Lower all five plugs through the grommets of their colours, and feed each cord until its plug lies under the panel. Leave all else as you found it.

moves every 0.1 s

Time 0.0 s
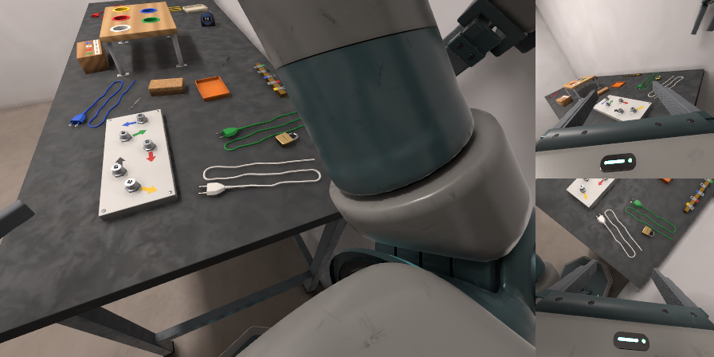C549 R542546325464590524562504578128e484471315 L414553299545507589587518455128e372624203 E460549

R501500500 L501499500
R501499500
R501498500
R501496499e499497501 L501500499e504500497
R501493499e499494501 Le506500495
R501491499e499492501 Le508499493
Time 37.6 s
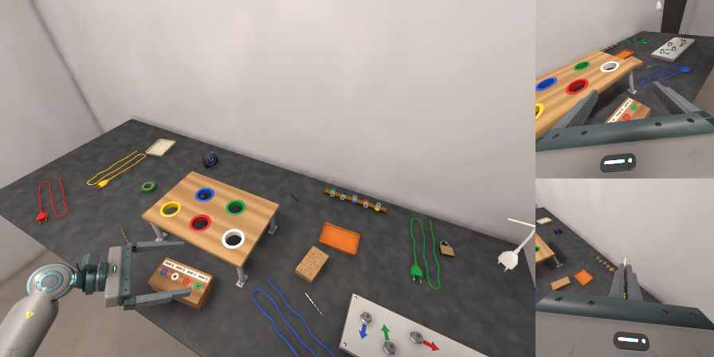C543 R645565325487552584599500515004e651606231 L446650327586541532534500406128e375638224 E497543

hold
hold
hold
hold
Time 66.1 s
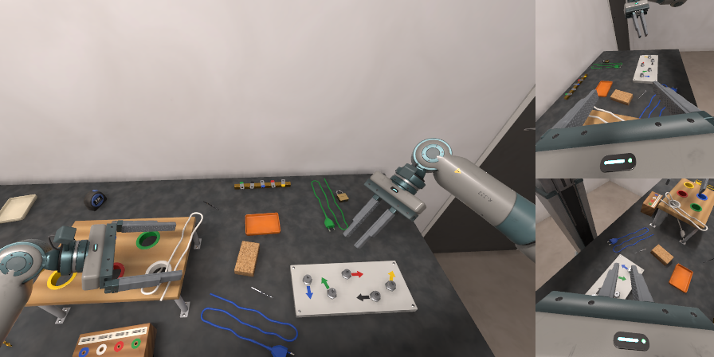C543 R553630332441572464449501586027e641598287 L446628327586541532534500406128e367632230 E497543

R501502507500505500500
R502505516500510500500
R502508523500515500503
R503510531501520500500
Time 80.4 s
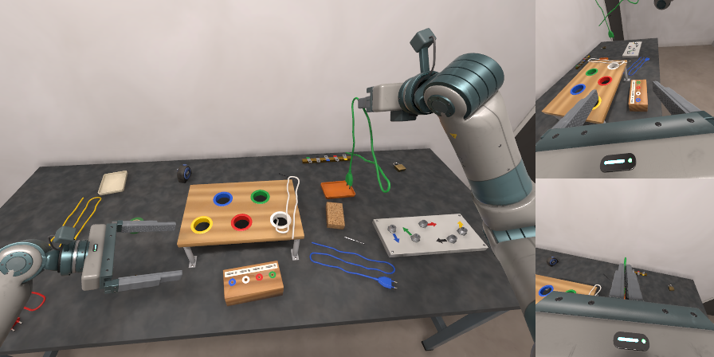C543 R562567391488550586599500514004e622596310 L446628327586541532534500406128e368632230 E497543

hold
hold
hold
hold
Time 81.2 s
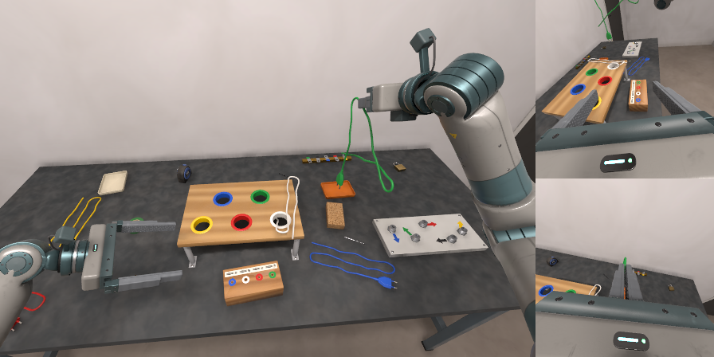C543 R562567391488550586599500514004e622596310 L446628327586541532534500406128e368632230 E497543

hold
hold
hold
hold
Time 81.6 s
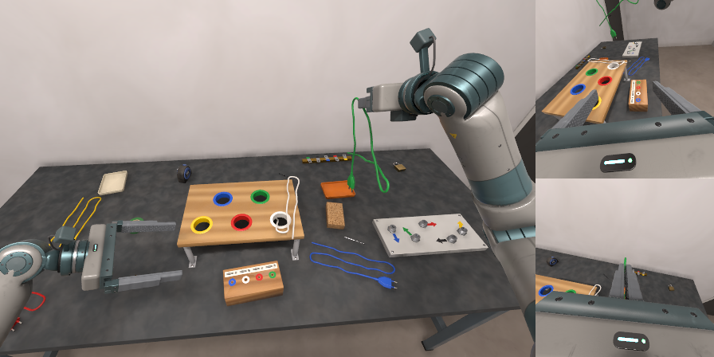C543 R562567391488550586599500514004e622596310 L446628327586541532534500406128e368632230 E497543

hold
hold
hold
hold
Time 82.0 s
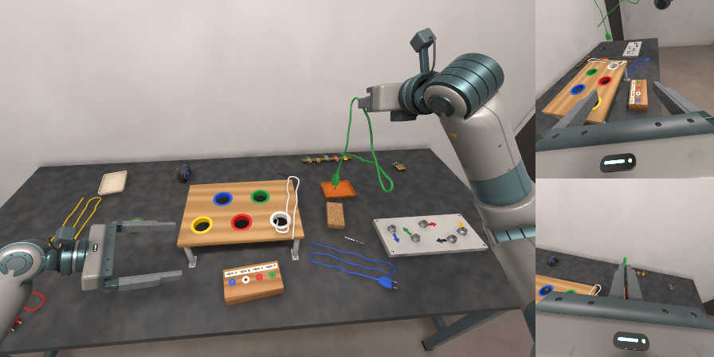C543 R562567391488550586599500514004e622596310 L446628327586541532534500406128e368632230 E497543

hold
hold
hold
hold
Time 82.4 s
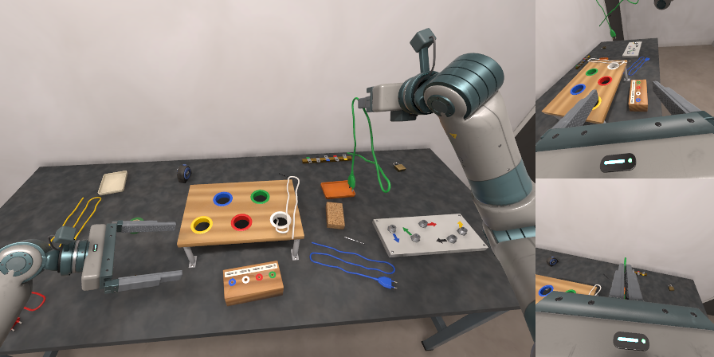C543 R562567391488550586599500514004e622596310 L446628327586541532534500406128e368632230 E497543

hold
hold
hold
R498499499
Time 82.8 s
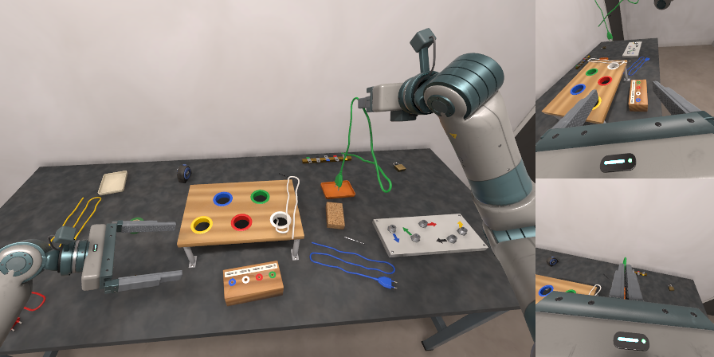C543 R562567391488550586599500514004e622596310 L446628327586541532534500406128e368632230 E497543

R495499499500499500500
R489499499
R484499500500498500500
R477498501500497500500
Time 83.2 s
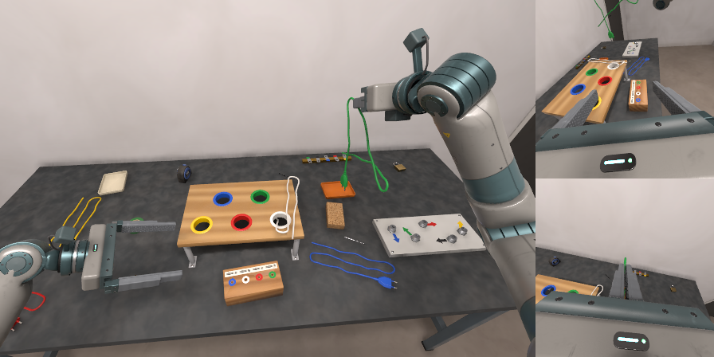C543 R558567392487550586599500516004e620596312 L446628327586541532534500406128e367632230 E497543

R471498501500496500500
R464498502500494500500
R458498502500494500500
R451498503500493500500e480490518
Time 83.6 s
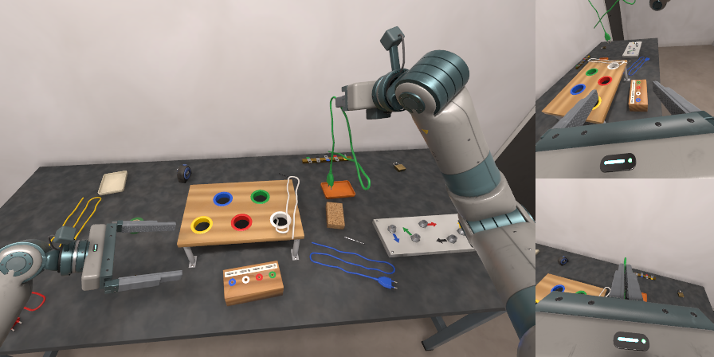C543 R546566393481550585598500522004e613596317 L446628327586541532534500406128e368632230 E497543

R445498503500492500500e476488520
R441499503500491500500e472490520
R438501503499491501500e462496521
R438503504499492500500
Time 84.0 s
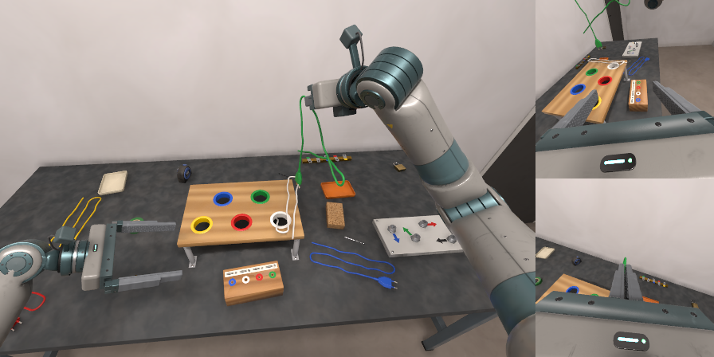C543 R526566395474551582595500531004e603592324 L447628327586541532534500406128e368632230 E497543

R439504504499493500500
R444505503498494499500
R449505503498495500500
R456505502498496500500
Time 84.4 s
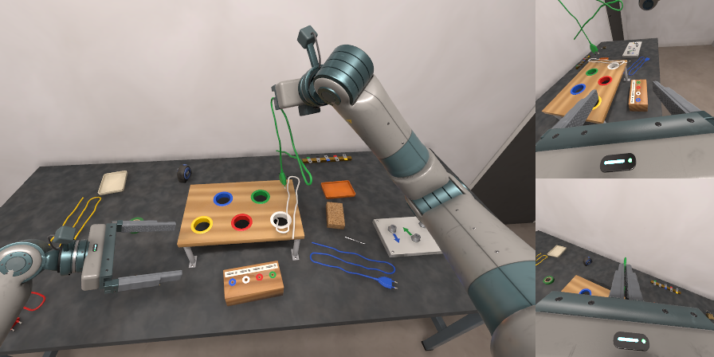C543 R507569397469553579593500537004e590591330 L447628327586541532534500406128e368632230 E497543

R462506502498496500500
R470506501
R476506501498498499500
R482505500
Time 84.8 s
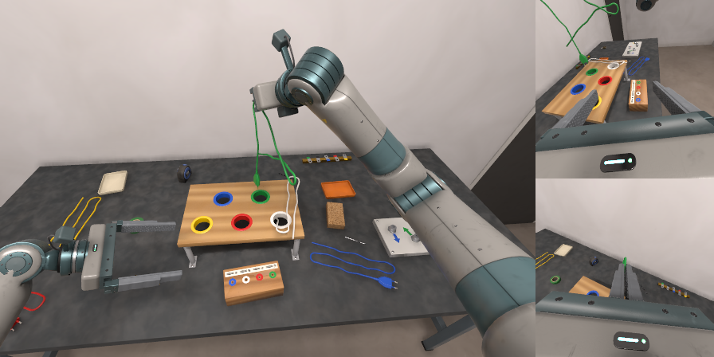C543 R496571398467555577592500540004e581591333 L447628327586541532534500406128e368632230 E497543

R487504500499500499500e493492504
R492503499e500491503
Re505489503
hold
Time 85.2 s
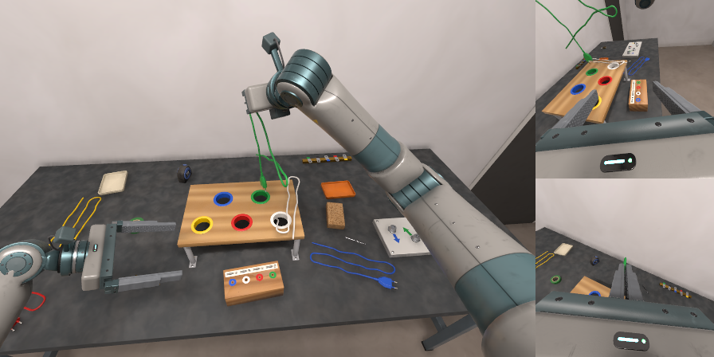C543 R493572398467555577592500539004e580588334 L447628327586541532534500406128e368632230 E497543

hold
hold
hold
hold
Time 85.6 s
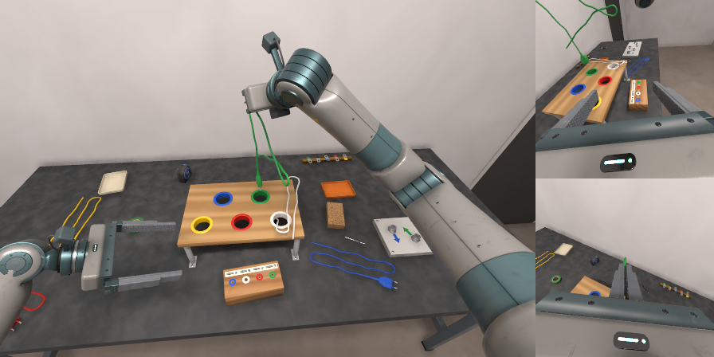C543 R493572398467556576592500540004e580587334 L447628327586541532534500406128e368632230 E497543

hold
hold
hold
hold
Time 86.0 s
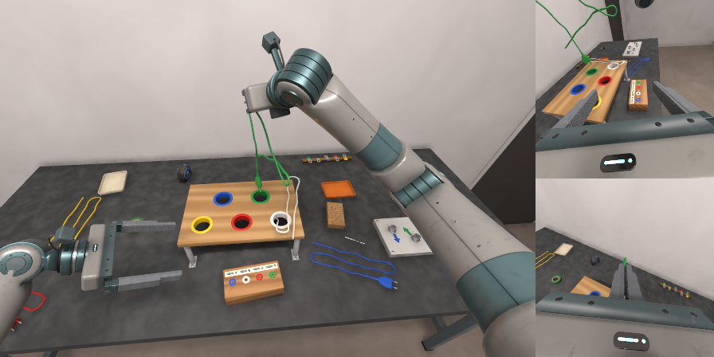C543 R493572398467555576592500540004e580587334 L447628327586541532534500406128e368632230 E497543

hold
hold
hold
hold
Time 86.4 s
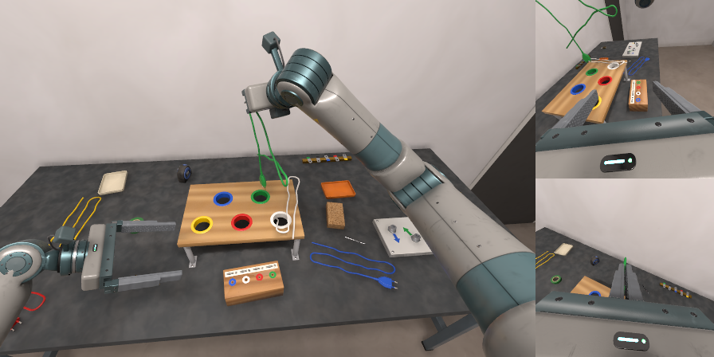C543 R493572398467556576592500540004e580587334 L447628327586541532534500406128e368632230 E497543

hold
hold
hold
hold
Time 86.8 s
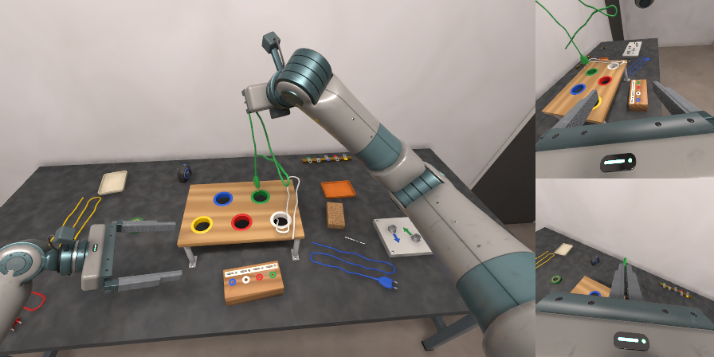C543 R493572398467556576592500540004e580587334 L447628327586541532534500406128e368632230 E497543

hold
hold
hold
hold
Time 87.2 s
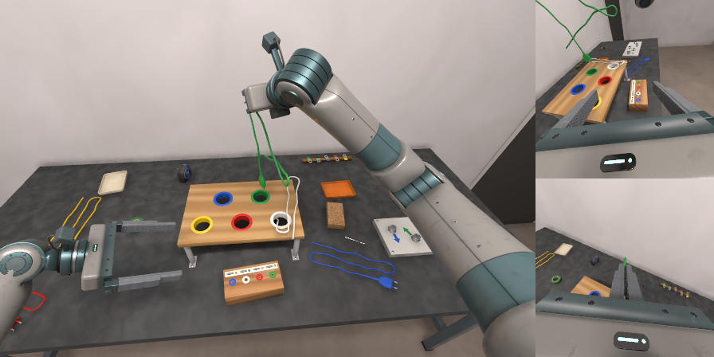C543 R493572398467556576592500540004e580587334 L447628327586541532534500406128e368632230 E497543

hold
hold
hold
hold
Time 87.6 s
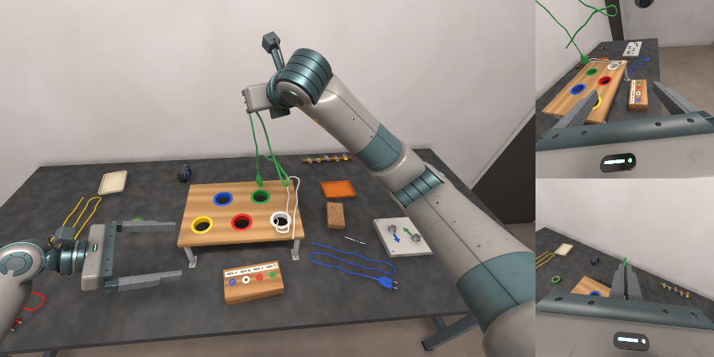C543 R493572398467556576592500540004e580587334 L447628327586541532534500406128e368632230 E497543

hold
hold
hold
hold
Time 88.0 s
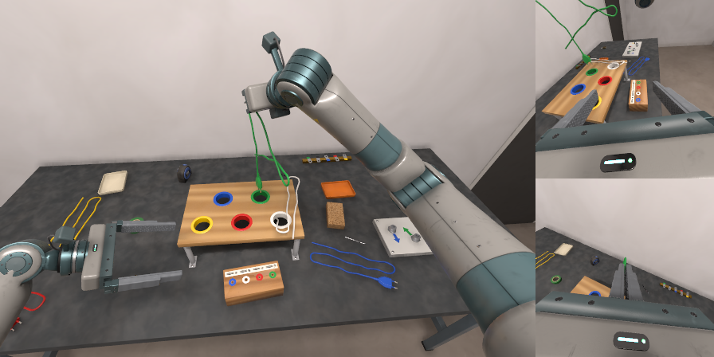C543 R493572398467556576592500540004e580587334 L447628327586541532534500406128e368632230 E497543

hold
hold
hold
hold
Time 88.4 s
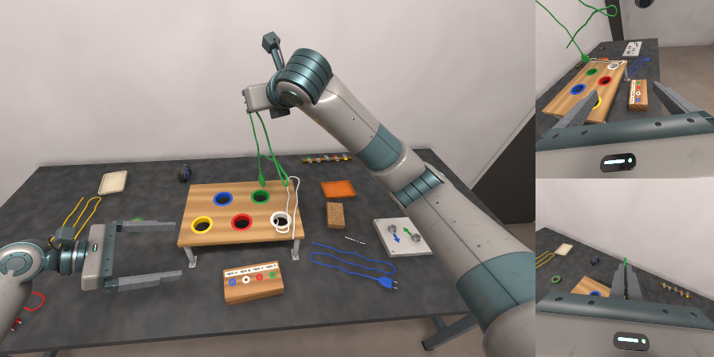C543 R493572398467556576592500540004e580587334 L447628327586541532534500406128e368632230 E497543

hold
hold
hold
hold
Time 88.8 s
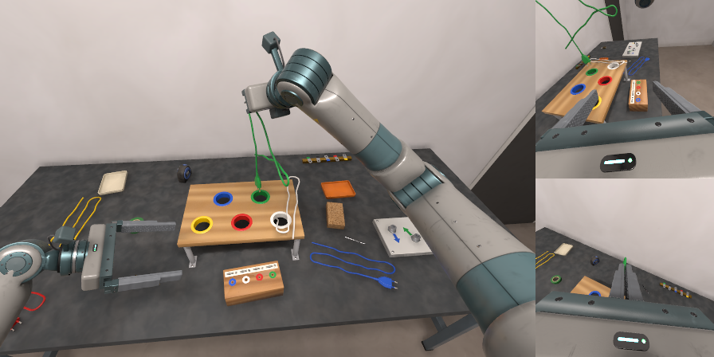C543 R493572398467556576592500540004e580587334 L447628327586541532534500406128e368632230 E497543

hold
hold
hold
hold
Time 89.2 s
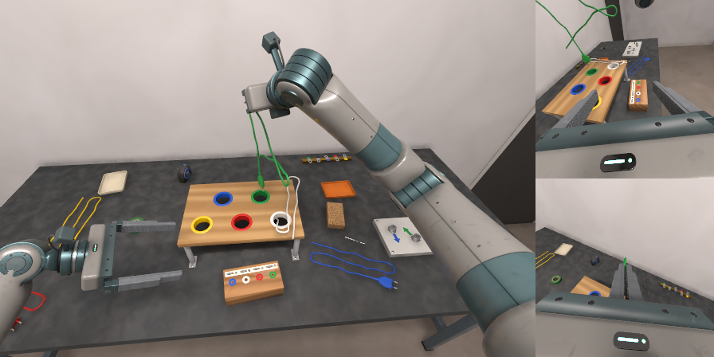C543 R493572398467556576592500540004e580587334 L447628327586541532534500406128e368632230 E497543

hold
hold
hold
hold
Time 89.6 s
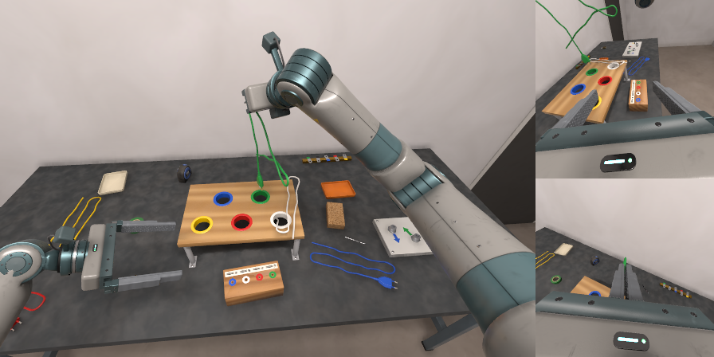C543 R493572398467556576592500540004e580587334 L447628327586541532534500406128e368632230 E497543

hold
hold
hold
hold
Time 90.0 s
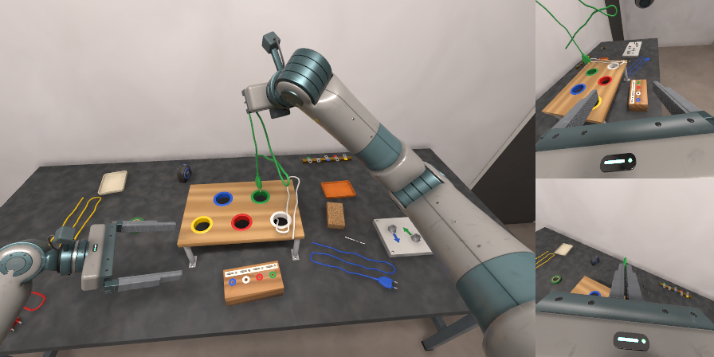C543 R493572398467556576592500540004e580587334 L447628327586541532534500406128e368632230 E497543

hold
hold
hold
hold
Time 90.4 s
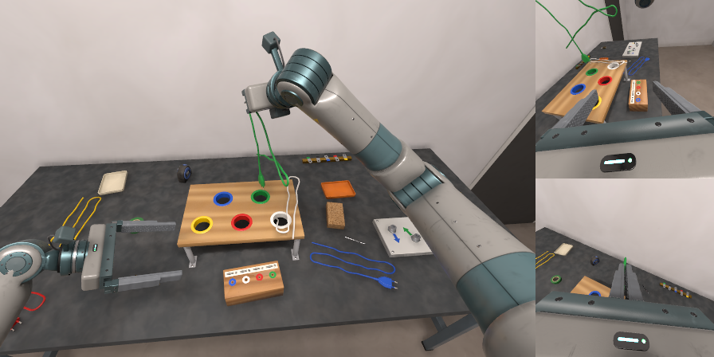C543 R493572398467556576592500540004e580587334 L447628327586541532534500406128e368632230 E497543

hold
hold
hold
hold
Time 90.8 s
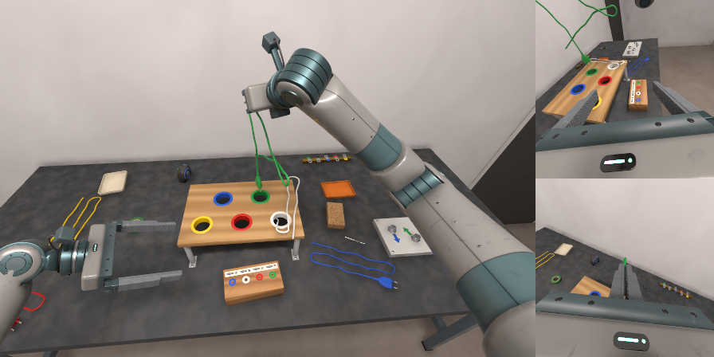C543 R493572398467556576592500540004e580587334 L447628327586541532534500406128e368632230 E497543

hold
hold
hold
hold
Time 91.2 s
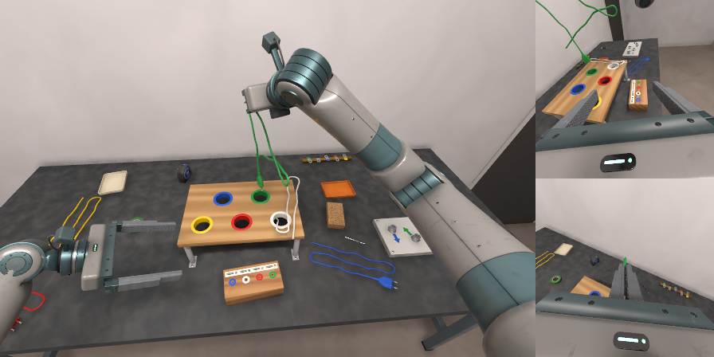C543 R493572398467556576592500540004e580587334 L447628327586541532534500406128e368632230 E497543

hold
hold
hold
hold
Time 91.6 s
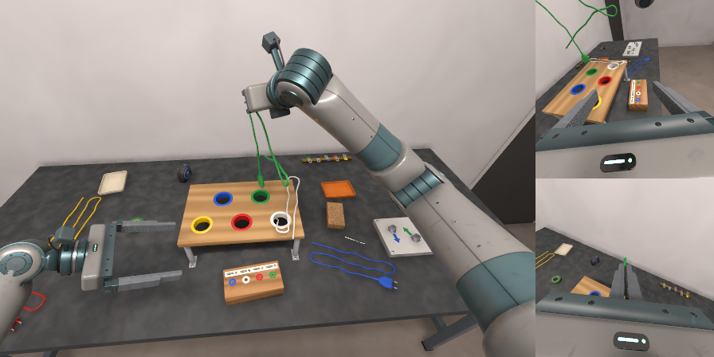C543 R493572398467556576592500540004e580587334 L447628327586541532534500406128e368632230 E497543

hold
hold
hold
hold
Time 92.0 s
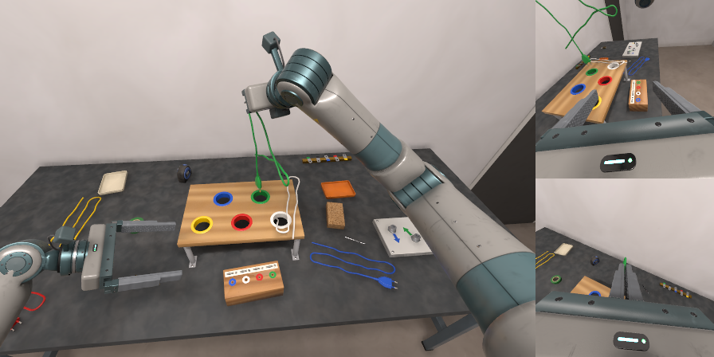C543 R493572398467556576592500540004e580587334 L447628327586541532534500406128e368632230 E497543

R501500499
R501502499
R502504500
R502506500
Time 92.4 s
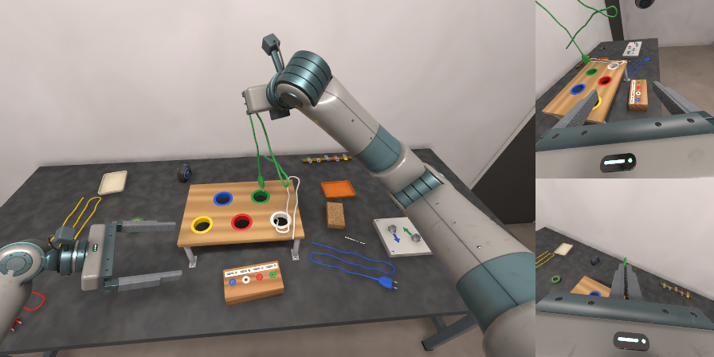C543 R493573399467555576592500540004e581588334 L447628327586541532534500406128e368632230 E497543

R502508501
R502509501
R503509501
R503509501
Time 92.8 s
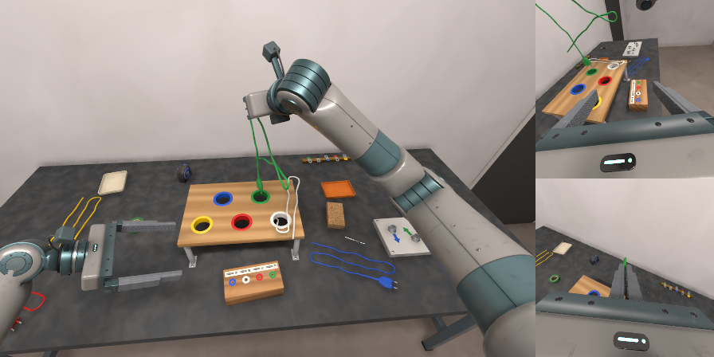C543 R493576399467555576592500540004e581590333 L447628327586541532534500406128e368632230 E497543

R502509501499500500500
R502510501
R502514500
R502520499500500500500
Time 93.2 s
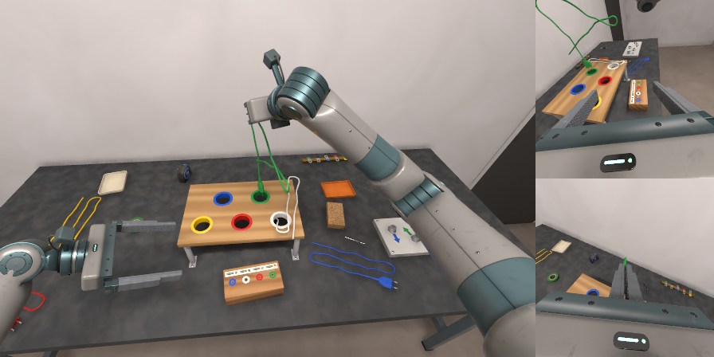C543 R494581400467556576592500540004e582592332 L447628327586541532534500406128e368632230 E497543

R502527498
R503533497
R502538498
R501539500499500500500
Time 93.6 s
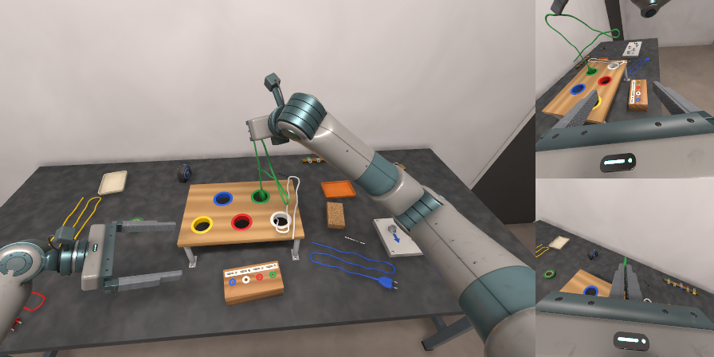C543 R494592400467556576592500540004e584599328 L447628327586541532534500406128e368632230 E497543

R498540508497500499500
R495541517494500497500
R492541526492500496500
R490541532490500496500
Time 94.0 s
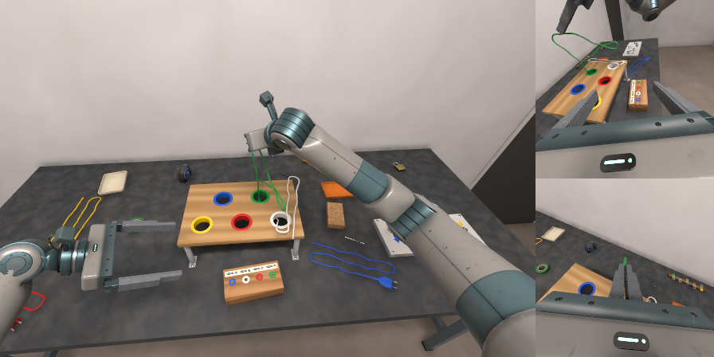C543 R492606406469562572592500540004e582603326 L447628327586541532535500406128e368632230 E497543

R489541534489500496500
R490544532488500495500
R493547526488500494500
R496549519488500494500
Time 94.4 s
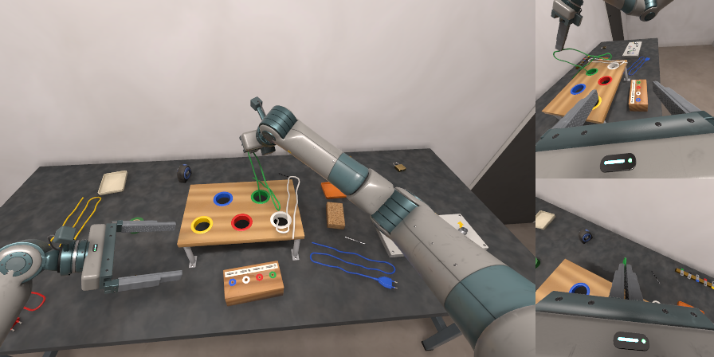C543 R489622417473574562592500540004e574601329 L447628327586541532534500406128e368632230 E497543

R500550511488500494500
R503547503488500495500
R509537490491500496500
R513526477494500498500
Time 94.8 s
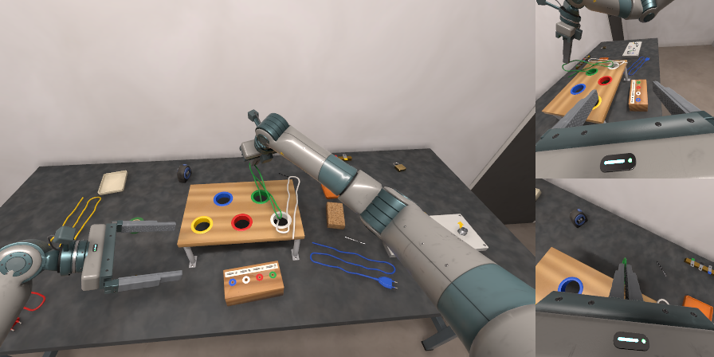C543 R490637417477582552592500540004e568602329 L447628327586541532534500406128e368632229 E497543

R518516466
R519511460500500500500
R518511462504500502500
R515515467508500504500
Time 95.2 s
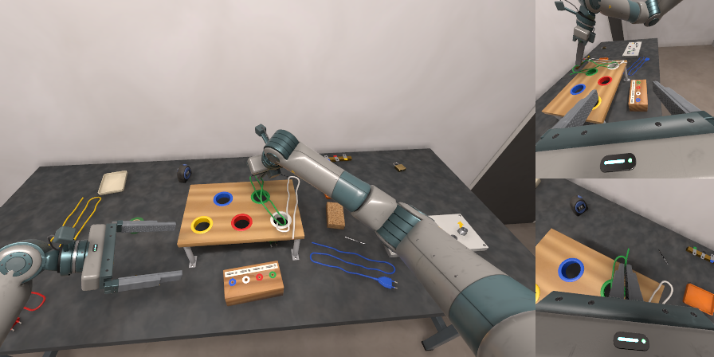C543 R495642405477581554592500539004e577609324 L447627327586541532534500406128e368632230 E497543

R511518476510500505500
R508517483511500505500
R505512490509500504500
hold
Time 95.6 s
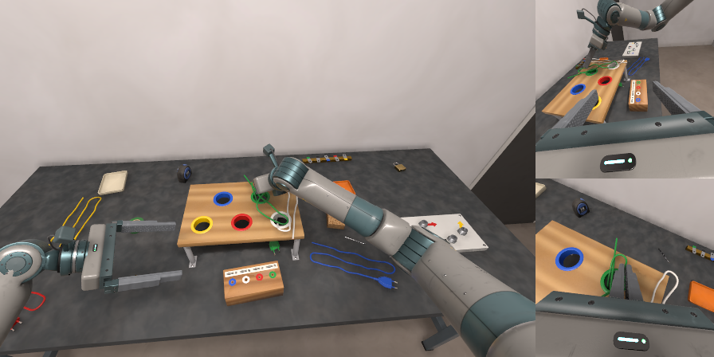C543 R497647400473573563592500539004e586618315 L447628327586541532534500406128e368632230 E497543

hold
hold
hold
E502508
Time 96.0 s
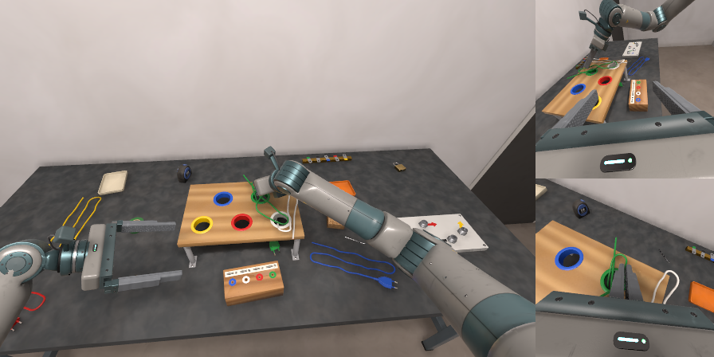C543 R498647400473572563592500539004e587619314 L447628327586541532534500406128e368632230 E497543

E507526
E512544
E513548
E509535
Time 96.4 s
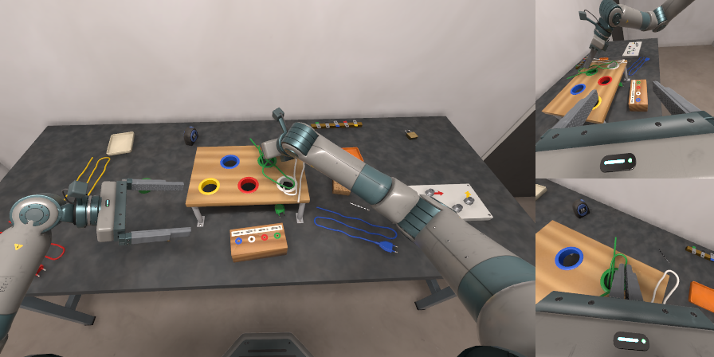C552 R505644402475572564594500535004e590616313 L451624332587541528531500405128e368629237 E499552

hold
hold
hold
hold
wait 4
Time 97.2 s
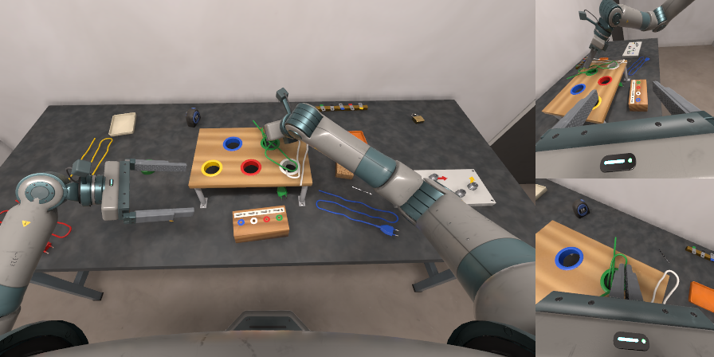C555 R506643403476572565594500535004e591615313 L452624333587541527530500405128e368628239 E500554

R501499499500500500510
R501499499500500500509
hold
hold
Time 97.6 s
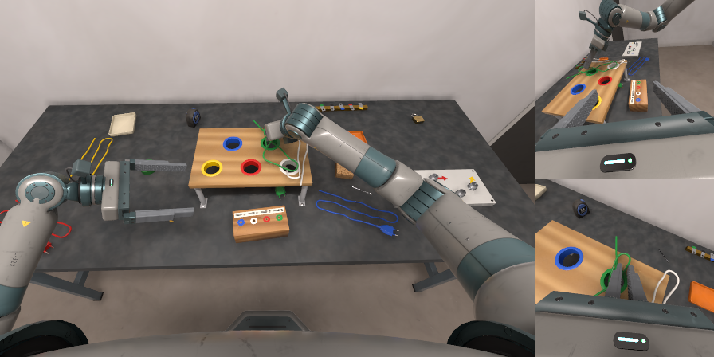C555 R506644403476573565594500535013e591615313 L452624333587541527530500405128e368628239 E500554

R501498498500500500510
R501494498
R502487496500500500505
R503476495
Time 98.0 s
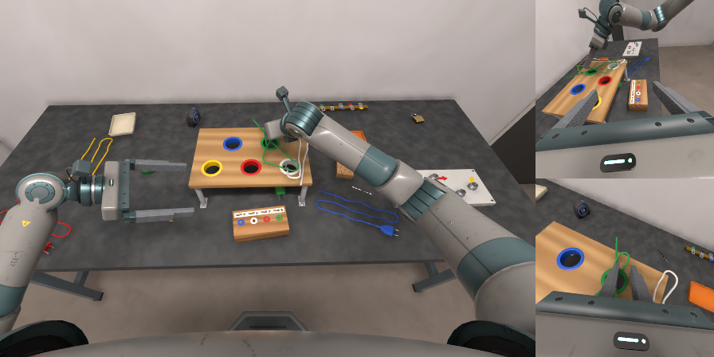C555 R506641402476573564594500535026e591614313 L452624333587541527530500405128e368628239 E500554

R505467491501499500500
R511461486501496500500
R519463480500493500505
R530472473500488501500
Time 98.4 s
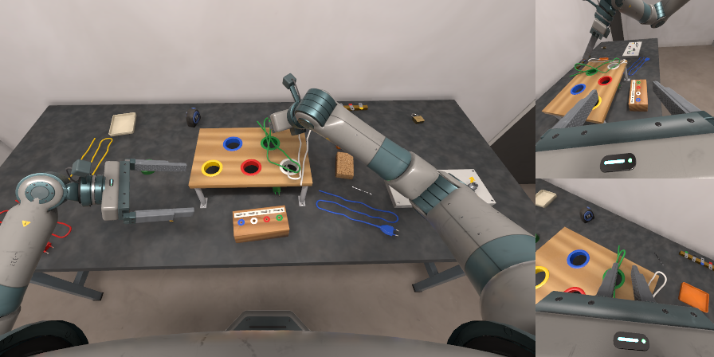C555 R510630398473572564592500539031e596610314 L452624333587540527530500404128e368628239 E500554

R539482466500484501504
R548492460501479501500
R552497456501477501504
R555500454500476501500
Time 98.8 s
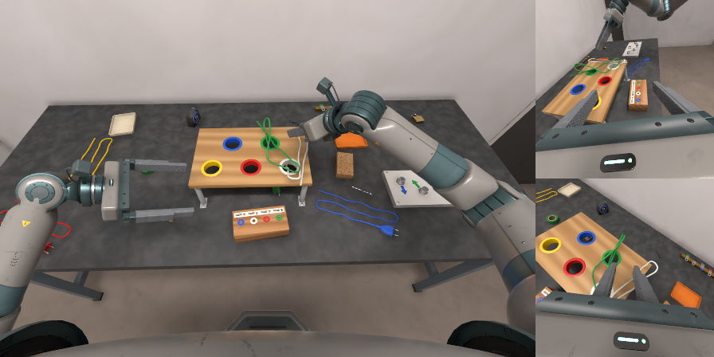C555 R525627385459571557581500559039e617606304 L452624333587541527530500404128e368628239 E500554

R555501454500475501504
R554502455500475501500
R552506456501476501500
R546513461501478502500
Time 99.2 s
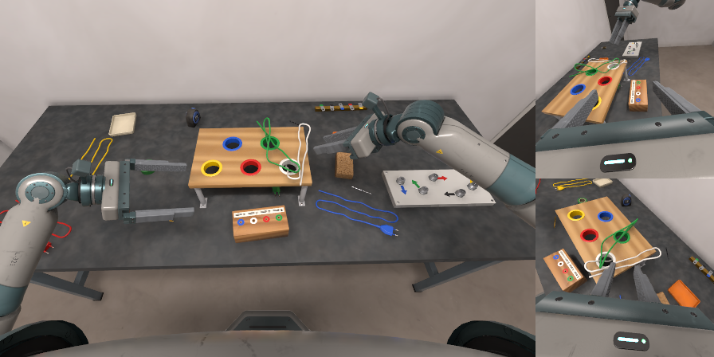C555 R542628370444571544561499579043e640596287 L452624333587541527530500405128e368628240 E500554

R539522467501480503500
R530534475501483504500
R523544481502485505500
R518551485502486506500
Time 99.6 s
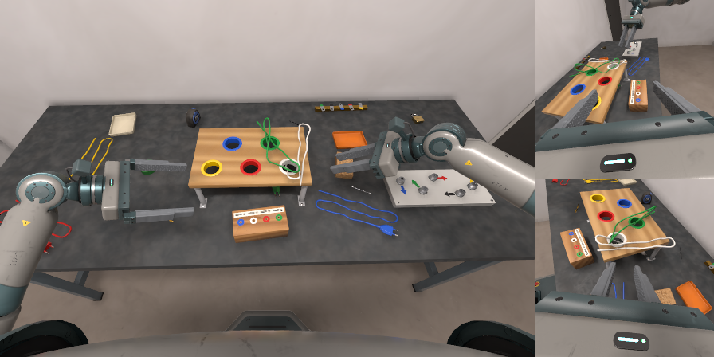C555 R552640362433567532544501590043e649592274 L451624333587541527530500405128e368628240 E500554

R515554487503487506500
R515555487503488506500
R513553488503489505500
R512547489502490505500
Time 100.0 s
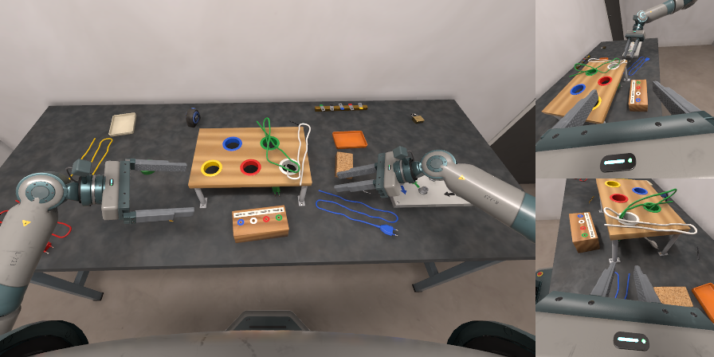C555 R557658358425561524531501595043e648599268 L451624333587541527530500405128e368628240 E500554

R509538491502491504500
R506525494
R503515496501497501500
R502506497
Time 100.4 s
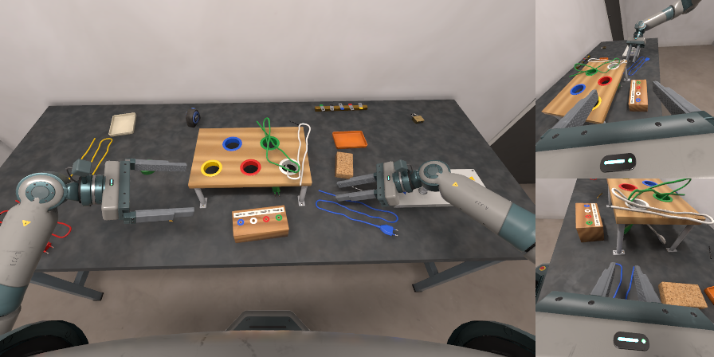C555 R559667356421558520525500597043e644605267 L451624333587541527530500405128e368628240 E500554

R501502498
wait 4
R499499499
R498499500
hold
